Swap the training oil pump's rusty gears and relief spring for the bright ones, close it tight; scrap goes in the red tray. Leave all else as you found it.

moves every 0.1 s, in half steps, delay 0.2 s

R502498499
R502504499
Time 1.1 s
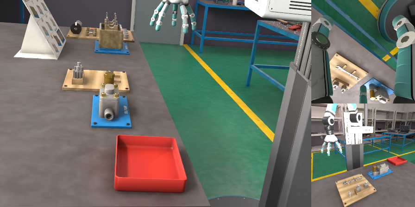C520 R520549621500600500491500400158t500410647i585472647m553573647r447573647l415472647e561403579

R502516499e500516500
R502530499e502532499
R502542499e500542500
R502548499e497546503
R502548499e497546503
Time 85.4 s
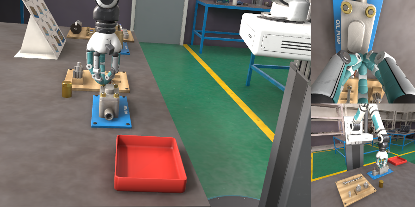C520 R465581524500600500415500553006t500489646i510497645m506509646r493509646l490496646e532442533

R503504501500392500500
R503504501500392500500
R503504501500392500500
R503504501500394500500
R503504501500394500500
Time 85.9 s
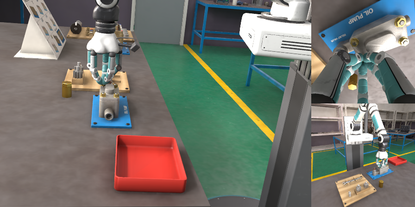C520 R465581524500600500409500458006t500489646i510497646m506509646r493508646l490496646e532442533

R503504501501392502500
R503504501501392502500
R503504501500392500500
R503504501500392500500
R503504501500394500500
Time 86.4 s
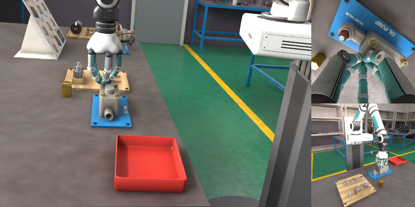C520 R465581524500600500486500401005t500489646i510497646m506509646r493508646l490496646e532441533

R503504501500394500500
R503504501500392500500
R503504501500392500500
R503504501500394500500
R503504501498396501500
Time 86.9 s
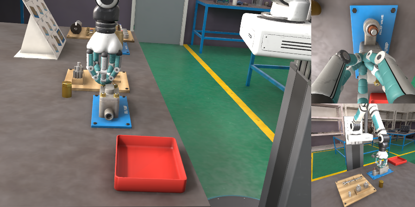C520 R465581524500600500576500435006t500489646i510497646m506509646r493509646l490496646e532442533

R503504501498428501500
R503504501500470500500
hold
hold
R503492501t500502499i496501498m498496498r502497498l504501498
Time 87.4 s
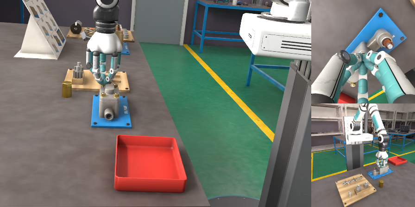C520 R465581524500600500600500491006t500489646i510497646m506509646r493509646l490497646e532442533

R503482501498508501500t500501500i499500500m500499500r500499500l501500500
R503480501498542501500t500497500i504499500m502503500r498503500l497499500
R503484501500580500500t500493500i507498500m504506500r496506500l493498500
R503488501500598500500t500494500i507498500r497505500l494498500
R502488499500602500500m503504500
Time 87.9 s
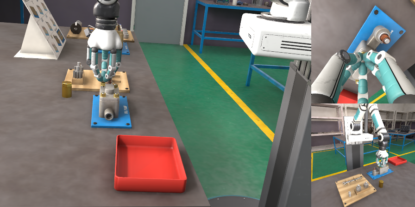C520 R465578524500600500595500469010t500487646i512496646m507510647r492510646l488496646e533440533

R501488502500602500500t500498501i503499501l497499501
R501490502500602500500
R501490502500602500500
R501490502500602500500
R501488502500602500500
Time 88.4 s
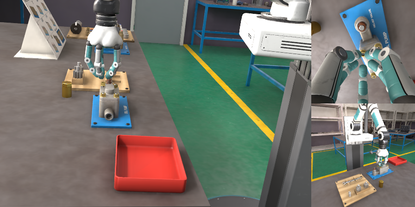C520 R465576524500600500529500404020t500481647i518495646m510515646r490514646l483494646e534438533

R503490501500602500500
R503490501500602500500
R503490501500602500500
R502488504500602500500
R502488504500602500500
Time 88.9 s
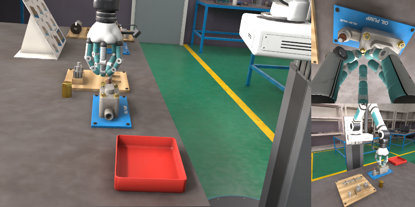C520 R465573524500600500438500421020t500481647i518494647m510515646r490514646l483494647e536437533

R501490502498602501500
R503490501498602501500
R503490503500604500500
R503490503500584500500
R503494501500542500500
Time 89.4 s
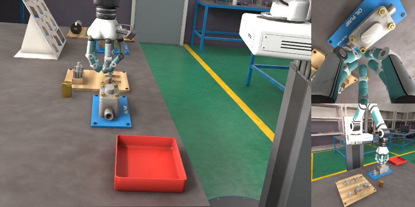C520 R465571524500600500400500506020t500481647i518494647m510515646r490514646l483494647e537436533

hold
hold
R501520502
R501540502
R503546501
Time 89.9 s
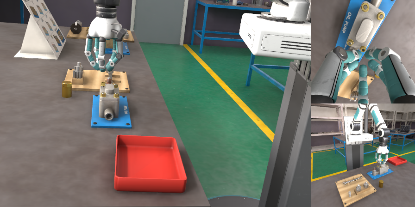C520 R465571524500600500406500534020t500481647i518494647m510515646r490514646l483494647e537435533

R503538501
R503530501
R503522501
R503512501
R503504501
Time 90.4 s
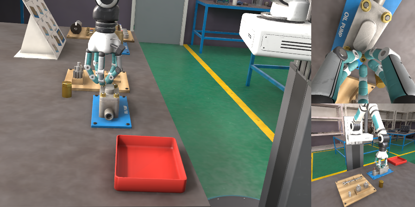C520 R465582524500600500406500534020t500482647i518494647m510515646r490514646l483494647e532441533

hold
Rt500497501
Rt500500501i498500500m499499500r500499500l501501500
Rt500504500i495501500m498496500r502497500l504502500
Rl505502500
Rt500505500i495502500m497496500r503497500
Rt500504500i495502500m497496500r503497500l505501500
Rt500499500i495502500m500499500r503496500l505502500
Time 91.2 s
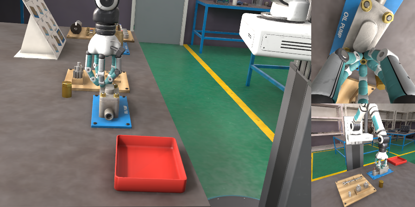C520 R465583524500600500406500534014t500486646i515495647m509513647r491513646l485495647e531442533

Rt500502499i496501498m498497498r502498499l503501498
Rt500506496i491503494m494492494r505493495l509503494
Rt500511494i486505490m491488491r508489491l513504490
R501498502t500511493i485505489m490487490r509488490l515505490
Rt500510494i485505490m491487491r509489491l514505491
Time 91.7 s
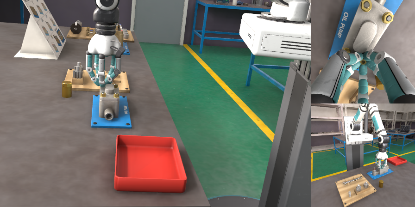C520 R465583524500600500406500534011t500487647i512496647m508511647r492511647l488496647e531442533

R501496502500492500500i486505491l513505492
R501494502500486500500t500509495
R501494502500482500500
R501496502500482500500
R501496502500482500500
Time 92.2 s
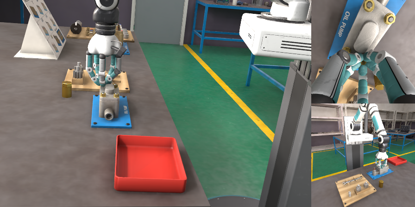C520 R465582524500600500404500529009t500489646i511496646m508511646r492510646l489496646e531442533

R503494501498482501500
R503494501498480501500
R501492502500482500500
R501486502
R503476501
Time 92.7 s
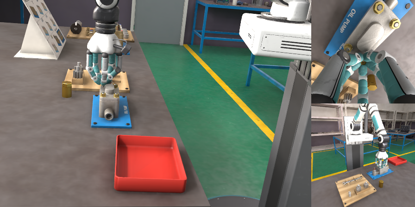C520 R465582524500600500401500513009t500489646i511496646m508511646r492510646l489496646e532442533

R503466503
R503462501
R503474501500498500500r510490492l512506492
hold
hold
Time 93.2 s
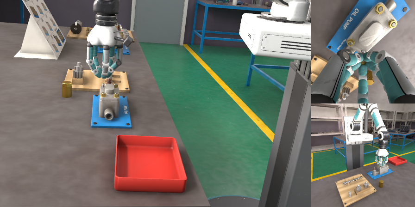C520 R465575524500600500400500507009t500489646i511496646m508511646r492510646l489496646e535438533

R501498502
R506498504500506500500
R528500510501530502500
R553502519501558502500
R573504526498578501500
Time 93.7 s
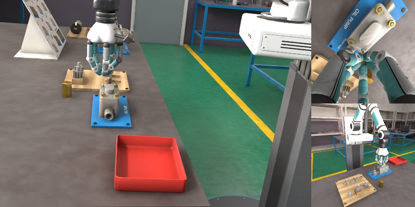C520 R465574524500600500400500507009t500489646i511496646m508511646r492510646l489496646e535437533

R584508530498590501500
R586510532500594500500
R583516529499594498500
R570536523499594498500i486506491m491486490
R553556519500594500500
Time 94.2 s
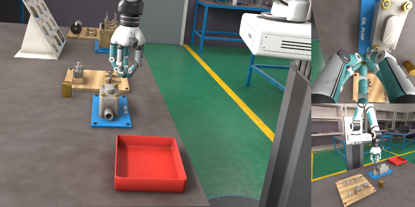C520 R485576531499600500431500572009t500489646i511496646m508511646r492510646l489497646e543430536

R533572512500592500500
R513576505500588500500
R505566502500566500500
R503550501500540500500
R503534501500520500500
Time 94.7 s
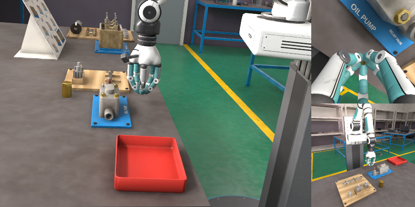C520 R496592535500600500511500599009t500489646i511496646m508511646r492510646l489497646e537436537

R503524501
R501512502
hold
hold
Rt500507497i489505494m493490494r508492494l509504495
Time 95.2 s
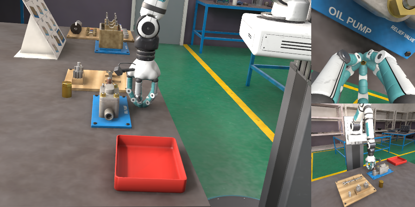C520 R497602535500600500530500595009t500489646i511496646m508511646r492510646l489497646e530443537

Rt500502499i496502498m497496498r503497498l503501498
Rt500499500i500500499m500501500r500501500l499500500
Ri500500499
Rt500499499i501500499m501501499r500501499
Rr500500499l499500499
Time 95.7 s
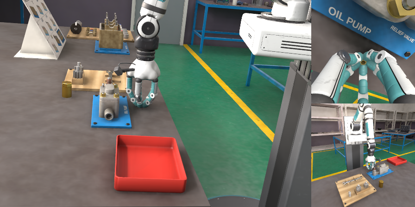C520 R496602535500600500530500596011t500487646i512496647m508511647r492511646l487496646e530443537

Rt500497500i503499500m502502500r498502500l497499500
Rt500495500i506498500m503504500r496504500l494498500
Rt500495501r497505501
Rt500496501r498503501
R501494502
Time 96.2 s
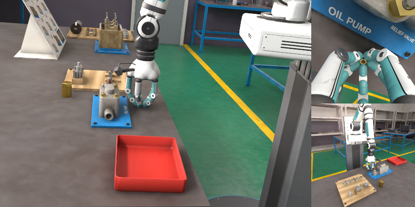C520 R496602535500600500529500596017t500484646i515495646m510514646r490513646l485495646e530443537

R503480501
R503468501l500500501
R503476501
hold
hold
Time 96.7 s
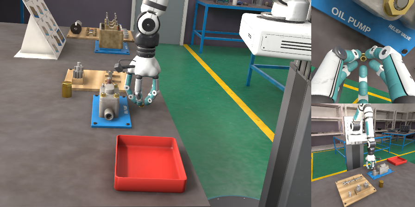C520 R496598535500600500529500596024t500481647i519493646m512516646r488516647l481494646e533440537

hold
R501470502500516500500t500501500i499500501m499499501r501499500l501500500
R497438499500534500500t500503499i498501499m498498499r502497498l504501498
R482416492500548500500t500506498i493503497m495494497r505493496l509503496
R463410485500558500500t500499500i499501500m499499500r501500500l501500500
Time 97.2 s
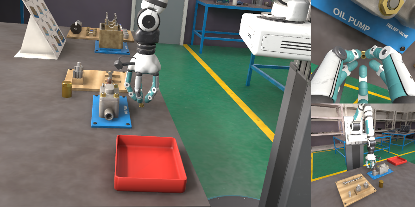C520 R496595535500600500534500594024t500481647i519493646m512516646r488516647l481494647e535438537

R437424474500564500500t500498501r499501501l498499501
R419446466500562500500t500497501
R422464467500552500500
R440474475500540500500
R469484489498524501500
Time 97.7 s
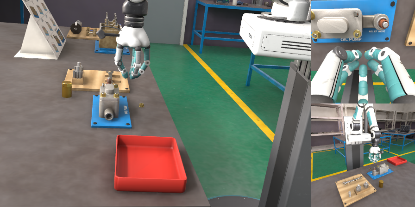C520 R483575529500600500577500564020t500481647i517495646m510514646r489514646l483495646e543430535

R492494497
R503498501
hold
R503504501t500502500i498500500m499498500r501499500l501501500
R503534501t500505500i495501500m497496500r503497500l504502500
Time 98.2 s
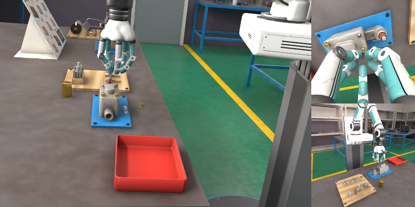C520 R475572525500600500588500547020t500481647i518495646m510515647r489515646l482494646e541432534

R503560501
R503556501t500505500i495502500m497496500r503496500l505501500
R503536501t500505500i495502500m497495500r503496500l505501500
R503516503501498502500t500505500i495502500m497495500r503496500l505501500
R503506501500488500500t500500499i500500499m500499499r502498500l505501500
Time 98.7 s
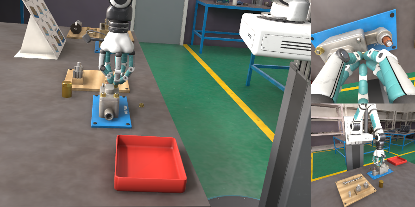C520 R475582525500600500588500548012t500486647i513496647m508511647r492512646l486496647e536437533

R503504501500452500500t500505497i492503495m495492494r504494496l507502496
R503504503500416500500t500514491i480507486m487481485r512484487l518506487
R503504501500398500500t500521486i470509477m481473476r518476477l528510476
R504504500500394500500t500522485i470509477m482472475r522475474l532512473
R504508500500394500500t500515489i476507481m485477479r518480480l526508479
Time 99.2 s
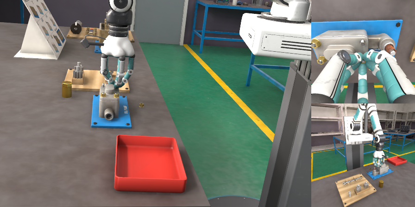C520 R475583526499600500567500574008t500489646i511497646m506511647r491509647l488495647e535438533

R504508500502392499500t500516489i475508480r518479479l527508479
R503508501502392499500t500517488i474508478m484476477r518478478l528508477
R503508503499394498500
R503508503499394498500t500494503i504498503m503502502r500503502l498499502
R503508503500394500500t500503498i491502495m496491494r507493494l510503494
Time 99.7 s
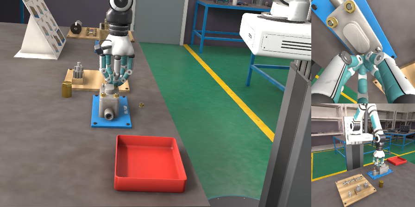C520 R475582526499600501475499597001t500493644i508498644m504508645r493507645l490497645e535438533

R503508501500394500500t500511492i480505486m489482485r514484485l521507485
R504510500500392500500t500515490i476505482m486477480r516479481l525509481
R503510501500392500500t500516489m486477480r516480481l525508480
R503510503500394500500i475506481m486477480r516480481l526509480
R503510503500394500500t500517488i475507479m485477479r517480480l527509478
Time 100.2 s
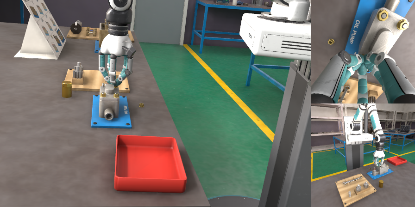C520 R475582525499600500405499532002t500492644i508499645m504508645r493507645l490497646e535438533

R503510503502394499500t500518488i474507479m485476478r517479479l528509478
R503510501502394499500i473507478l528510477
R501510502500392500500t500518487m485476478r518479478
R501510502500392500500
R501510502500394500500
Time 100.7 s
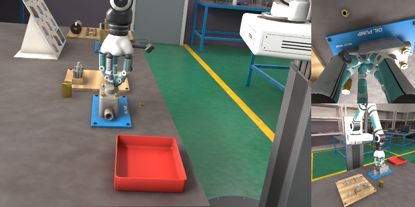C520 R475582525500600500421500438001t500492644i508499645m503507644r493506644l490496645e535438533

R501510502500394500500
R501510502500394500500
R501510502500394500500
R501510502500394500500
R500510500500392500500
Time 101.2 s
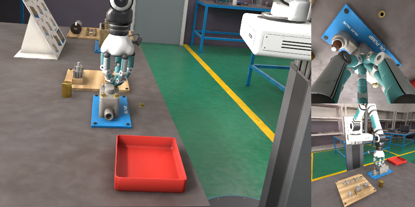C520 R475582525500600500509500400001t500492644i508499645m503507645r493506644l490496645e535438533

R500510500500392500500
R500510500500394500500
R500510500500394500500
R500510500500414500500
R500510500498454501500
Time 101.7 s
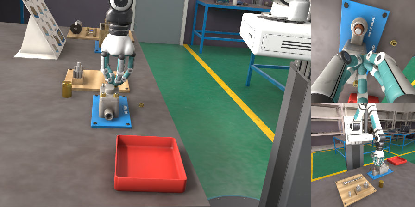C520 R475582526500600500588500453001t500492644i508499645m503507645r493506644l490496645e535438533

hold
hold
hold
R501496497t500516489i475507480m486478480r517480481l526509479
R501484497500508500500t500508495i485503490m493487490r510489490l516506489
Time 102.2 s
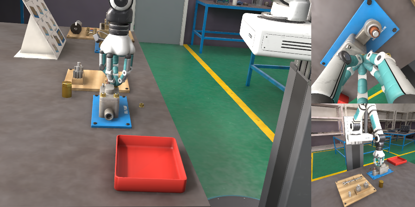C520 R475582526500600500600500491001t500492644i508499645m503507645r493506644l490496645e535438533

R501482497500544500500t500497501i500499499m502500499r501501499l501501498
R502486499501584502500t500492503i507497502m506506502r497507502l494499501
R503496503500602500500l495499501
R502498504498604501500
R501498502500606500500
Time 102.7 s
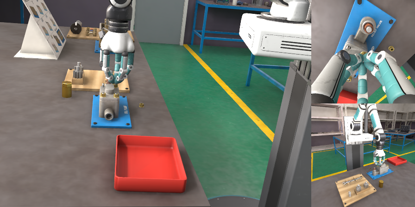C520 R475580525500600500591500459007t500489645i511497646m506510645r492509645l488495646e537436533

R501498502500606500500t500499500
R503500501500606500500
R503500501500606500500
R501498502500606500500
R501498502500606500500
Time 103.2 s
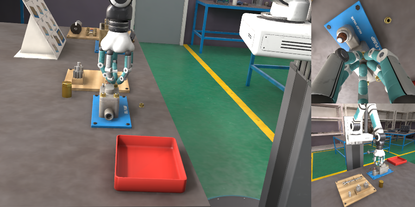C520 R475580525500600500515500401016t500484647i515495647m509513647r490513646l485495646e537436533

R501498502500606500500
R503500501500604500500
R503500501500604500500
R502498504498606501500
R502498504498606501500
